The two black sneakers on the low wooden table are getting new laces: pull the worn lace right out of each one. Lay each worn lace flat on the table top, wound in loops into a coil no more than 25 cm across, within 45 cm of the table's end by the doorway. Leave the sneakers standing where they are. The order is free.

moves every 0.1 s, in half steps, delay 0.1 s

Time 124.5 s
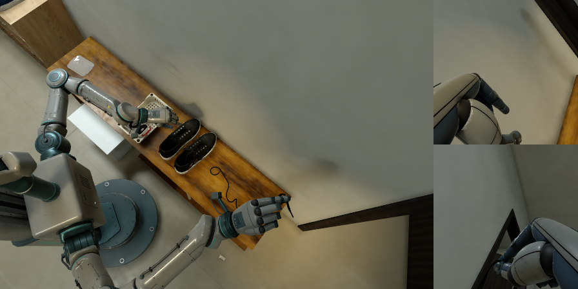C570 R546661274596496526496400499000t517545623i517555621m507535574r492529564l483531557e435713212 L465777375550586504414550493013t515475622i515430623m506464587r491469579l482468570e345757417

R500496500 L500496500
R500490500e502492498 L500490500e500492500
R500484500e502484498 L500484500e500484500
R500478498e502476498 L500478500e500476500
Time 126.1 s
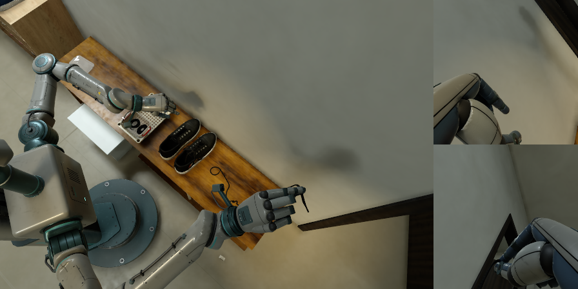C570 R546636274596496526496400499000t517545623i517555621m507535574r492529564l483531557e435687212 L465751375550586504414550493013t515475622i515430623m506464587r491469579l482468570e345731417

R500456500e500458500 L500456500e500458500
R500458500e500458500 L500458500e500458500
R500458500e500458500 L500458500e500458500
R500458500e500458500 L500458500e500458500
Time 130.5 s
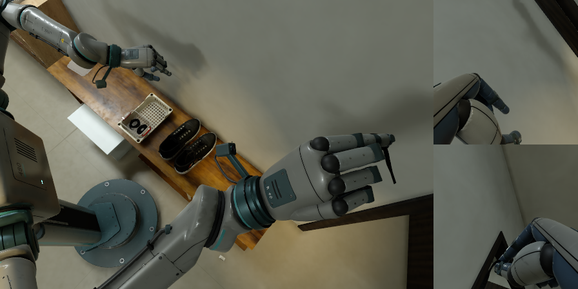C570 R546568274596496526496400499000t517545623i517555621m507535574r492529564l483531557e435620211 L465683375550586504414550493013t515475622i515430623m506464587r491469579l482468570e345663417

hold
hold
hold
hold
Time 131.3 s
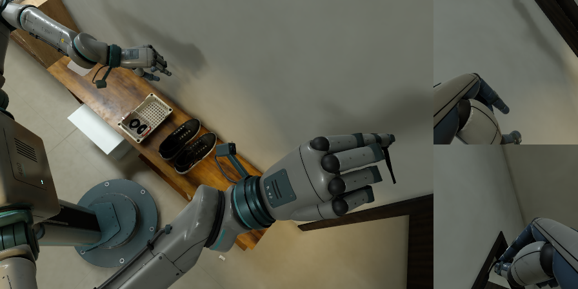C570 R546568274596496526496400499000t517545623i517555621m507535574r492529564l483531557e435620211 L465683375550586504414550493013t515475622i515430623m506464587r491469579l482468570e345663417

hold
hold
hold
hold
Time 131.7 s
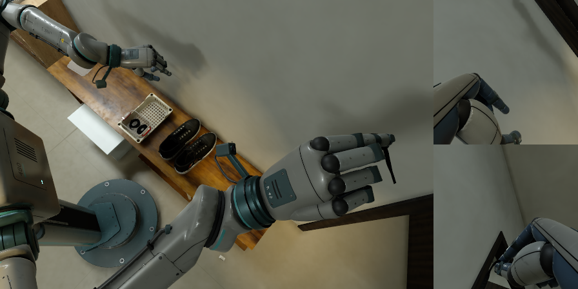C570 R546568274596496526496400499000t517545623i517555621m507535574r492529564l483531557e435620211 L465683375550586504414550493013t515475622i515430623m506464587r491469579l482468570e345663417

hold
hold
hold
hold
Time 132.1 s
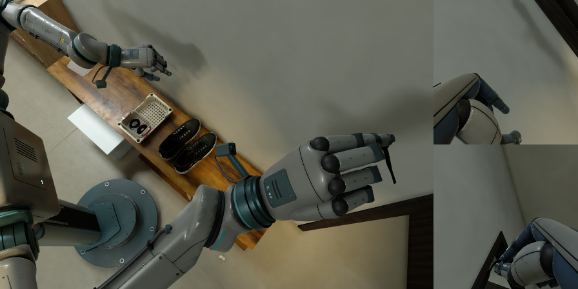C570 R546568274596496526496400499000t517545623i517555621m507535574r492529564l483531557e435620211 L465683375550586504414550493013t515475622i515430623m506464587r491469579l482468570e345663417

hold
hold
hold
hold
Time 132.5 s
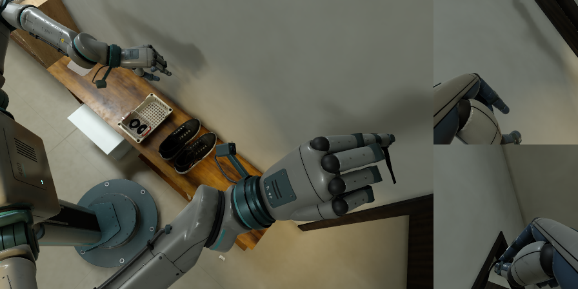C570 R546568274596496526496400499000t517545623i517555621m507535574r492529564l483531557e435620211 L465683375550586504414550493013t515475622i515430623m506464587r491469579l482468570e345663417

hold
hold
hold
hold
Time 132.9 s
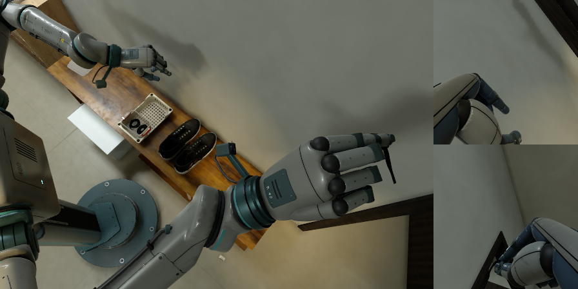C570 R546568274596496526496400499000t517545623i517555621m507535574r492529564l483531557e435620211 L465683375550586504414550493013t515475622i515430623m506464587r491469579l482468570e345663417

hold
hold
hold
hold
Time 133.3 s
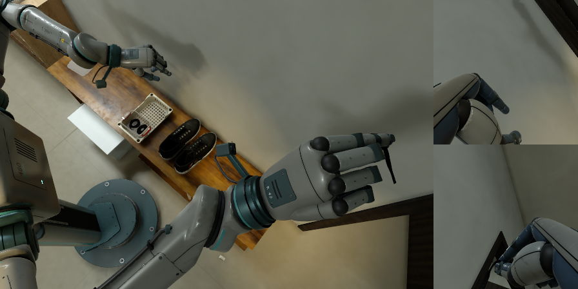C570 R546568274596496526496400499000t517545623i517555621m507535574r492529564l483531557e435620212 L465683375550586504414550493013t515475622i515430623m506464587r491469579l482468570e345663417

hold
hold
hold
hold
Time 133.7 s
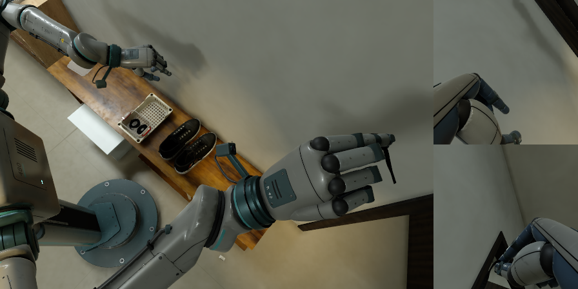C570 R546568274596496526496400499000t517545623i517555621m507535574r492529564l483531557e435620212 L465683375550586504414550493013t515475622i515430623m506464587r491469579l482468570e345663417

hold
hold
hold
hold
hold
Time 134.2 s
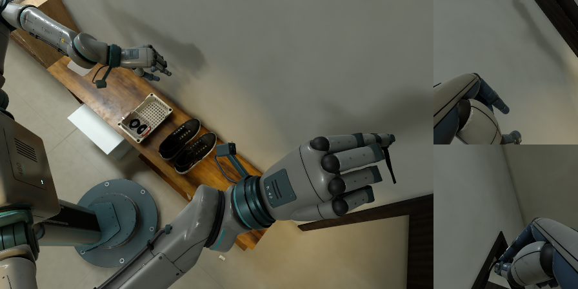C570 R546568274596496526496400499000t517545623i517555621m507535574r492529564l483531557e435620212 L465683375550586504414550493013t515475622i515430623m506464587r491469579l482468570e345663417

hold
hold
hold
hold
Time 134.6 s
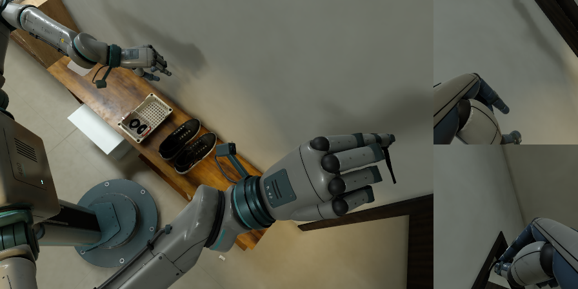C570 R546568274596496526496400499000t517545623i517555621m507535574r492529564l483531557e435620212 L465683375550586504414550493013t515475622i515430623m506464587r491469579l482468570e345663417

hold
hold
hold
hold
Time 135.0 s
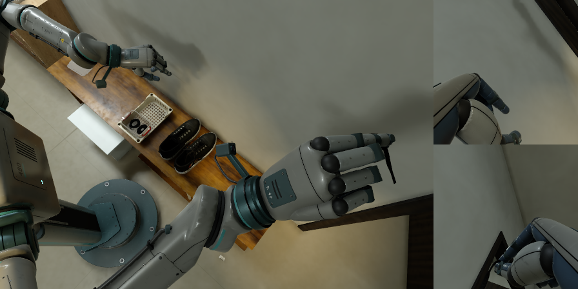C570 R546568274596496526496400499000t517545623i517555621m507535574r492529564l483531557e435620212 L465683375550586504414550493013t515475622i515430623m506464587r491469579l482468570e345663417

hold
R518514498498500502500
R540528495
R562540502499500504500
R575552516499500506500
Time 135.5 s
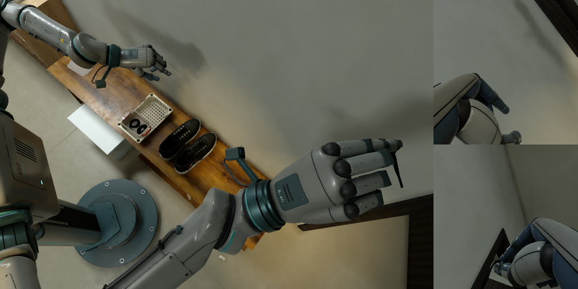C570 R550571273596497526498400499000t517545623i517555621m507535574r492529564l483531557e437621213 L465683375550586504414550493013t515475622i515430623m506464587r491469579l482468570e345663417

R572556539497500505500
R564558557497502505500
R545558574499502506500
R527558584499500506500
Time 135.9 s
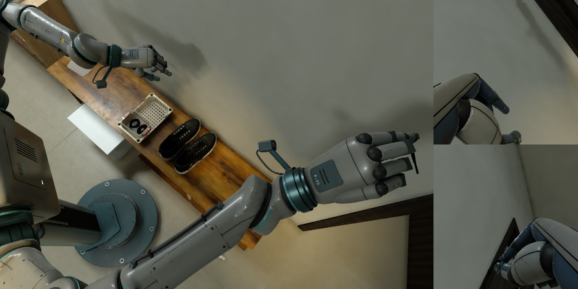C570 R567585282597503526503400501000t517545623i517555621m507535574r492529564l483531557e446623225 L465683375550586505414550493013t515475622i515430623m506464587r491469579l482468570e345663417

R503556587499500504500
R483556588499502504500e509500533
R463556580497502507500
R444554570497500507500
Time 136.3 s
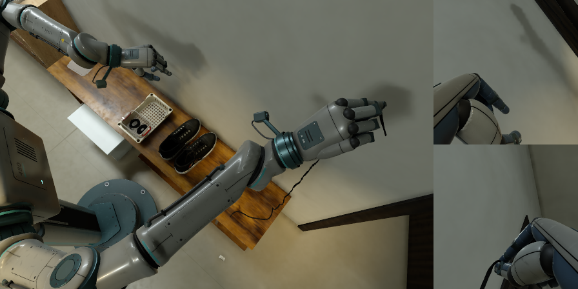C570 R568596299596506526506400501000t517545623i517555621m507535574r492529564l483531557e450624235 L465683375550586504414550493013t515475622i515430623m506464587r491469579l482468570e345663417

R426550554499500506500
R417552539499500506500
R410550518497500505500
R409550498497500505500
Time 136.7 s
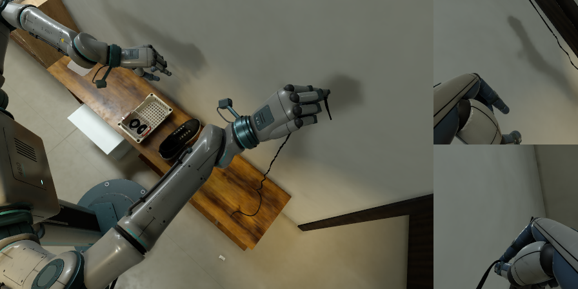C570 R552608312596511526511401502000t517545623i517555621m507535574r492529564l483531557e447620234 L465683375550586504414550493013t515475622i515430623m506464587r491469579l482468570e345663417

R411550477499500506500e470494439
R417550459497500507500e469506429
R433550439497500505500e469516419
R448552424499500506500e471536408
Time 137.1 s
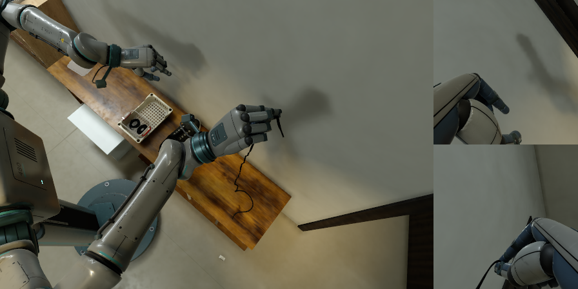C570 R531620307595516525515401504000t517545623i517555621m507535574r492529564l483531557e440618221 L465683375550586504414550493013t515475622i515430623m506464587r491469579l482468570e345663417

R464554414499500506500e478576394
R480552410499498506500e483620389
R499554406499498506500e478646396
R516552408499500504500e472648420
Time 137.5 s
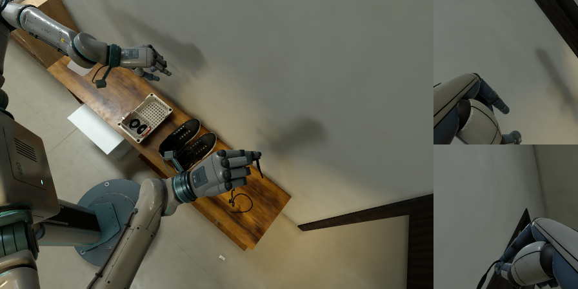C570 R524631290595520525519402505000t517545623i517555621m507535574r492529564l483531557e435634199 L465683375550586504414550493013t515475622i515430623m506464587r491469579l482468570e345663417

R533554410497500505500
R547552418497500505500
R562552430499500504500
R573556442499500506500
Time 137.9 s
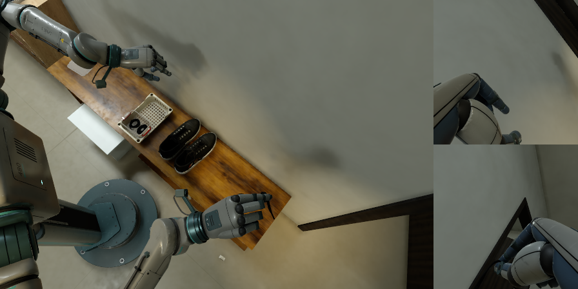C570 R532644269594524525523403507000t517545623i517555621m507535574r492529564l483531557e429660187 L465683375550586504414550493013t515475622i515430623m506464587r491469579l482468570e345663417

R583554459499500506500
R590554473499500506500
R592552491499500504500
R592552508499500504500
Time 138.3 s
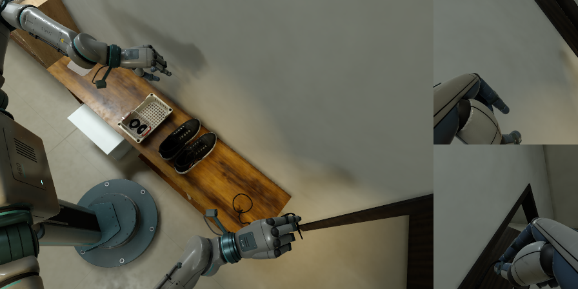C570 R550656261593529525528404508000t517545623i517555621m507535574r492529564l483531557e433655190 L465683375550586505414550493013t515475622i515430623m506464587r491469579l482468570e345663417

R589552529499500504500
R584552544499502506500
R573552561497502507500
R560552573497502507500 L500500500
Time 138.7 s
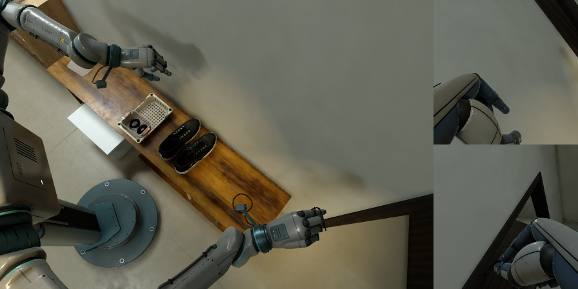C570 R569668267591533525532405509000t517545623i517555621m507535574r492529564l483531557e448645208 L465683375550586505414550493013t515475622i515430623m506464587r491469579l482468570e345663417

R544552584
R529552590499502504500
R511554594499500506500
R495552595499500506500
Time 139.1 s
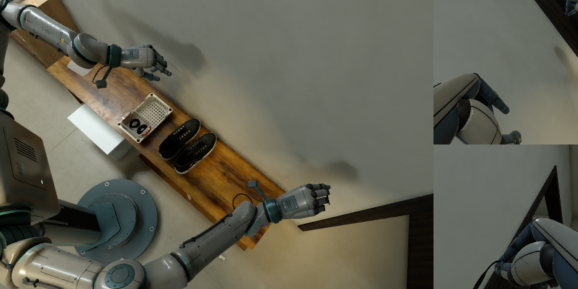C570 R578680286590537524535407510000t517545623i517555621m507535574r492529564l483531557e459648229 L465683375550586505414550493013t515475622i515430623m506464587r491469579l482468570e345663417

R478552591499502506500
R462554585499502506500
R445554576497502505500e505512530
R435552566497500505500
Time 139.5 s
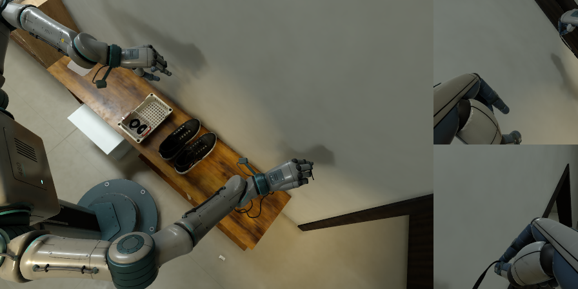C570 R572692305588541524539409510000t517545623i517555621m507535574r492529564l483531557e462652242 L465683375550586504414550493013t515475622i515430623m506464587r491469579l482468570e345663417

R427550549499500506500
R426548533499500504500
R435540521499500504500
R451530509499500504500
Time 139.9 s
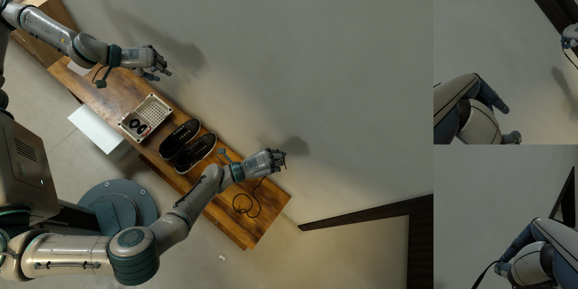C570 R558701314587544523542410511000t517545623i517555621m507535574r492529564l483531557e463653245 L465683375550586504414550493013t515475622i515430623m506464587r491469579l482468570e345663417

R474516502
hold
hold
hold
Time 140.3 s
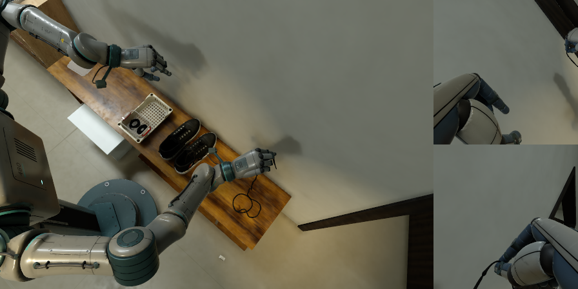C570 R551706316586545523544411511000t517545623i517555621m507535574r492529564l483531557e463652245 L465683375550586504414550493013t515475622i515430623m506464587r491469579l482468570e345663417

hold
hold
hold
hold
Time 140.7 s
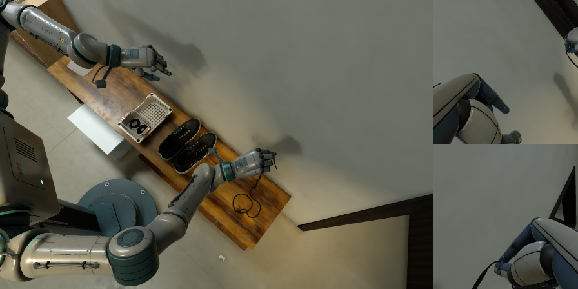C570 R551706316586546523544411511000t517545623i517555621m507535574r492529564l483531557e463652245 L465683375550586504414550493013t515475622i515430623m506464587r491469579l482468570e345663417

hold
hold
hold
hold
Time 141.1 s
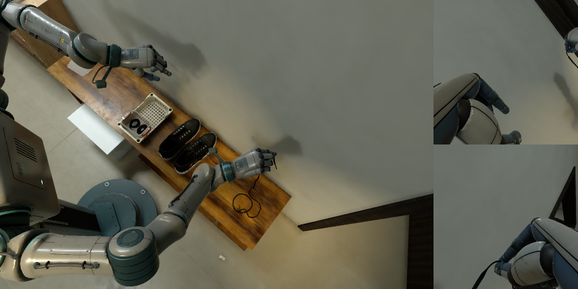C570 R551705315586546523544411511000t517545623i517555621m507535574r492529564l483531557e463652245 L465683375550586504414550493013t515475622i515430623m506464587r491469579l482468570e345663417

hold
hold
hold
hold
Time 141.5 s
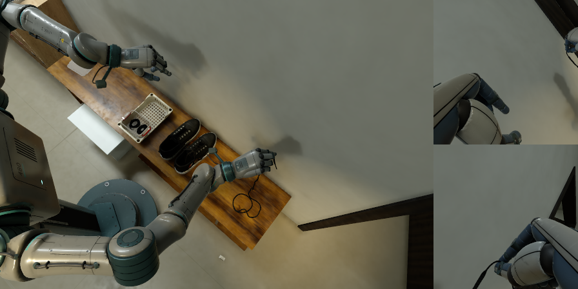C570 R551705315586546523544411511000t517545623i517555621m507535574r492529564l483531557e463652245 L465683375550586504414550493013t515475622i515430623m506464587r491469579l482468570e345663417

hold
hold
hold
hold
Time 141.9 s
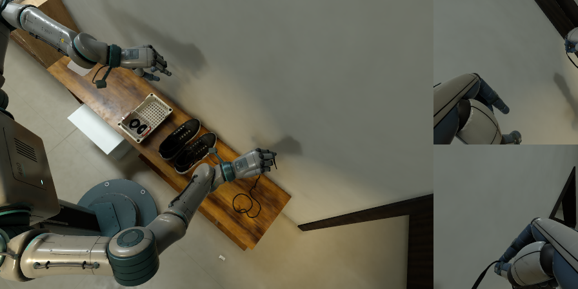C570 R551705315586546523544411511000t517545623i517555621m507535574r492529564l483531557e463652245 L465683375550586504414550493013t515475622i515430623m506464587r491469579l482468570e345663417

hold
hold
hold
hold
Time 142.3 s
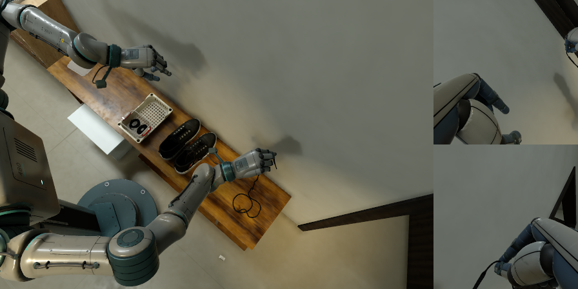C570 R551705315586546523544411511000t517545623i517555621m507535574r492529564l483531557e463652245 L465683375550586504414550493013t515475622i515430623m506464587r491469579l482468570e345663417

hold
hold
L500502500
R500498500 L500506500
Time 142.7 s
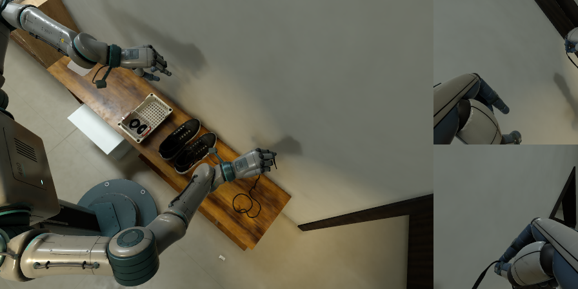C570 R551705315586546523544411511000t517545623i517555621m507535574r492529564l483531557e463652245 L465683375550586504414550493013t515475622i515430623m506464587r491469579l482468570e345663417

Re499504496 L500508500e500510500
L500510500e500514500
L500512500e500514500
Re499506494 L500512500e500514500
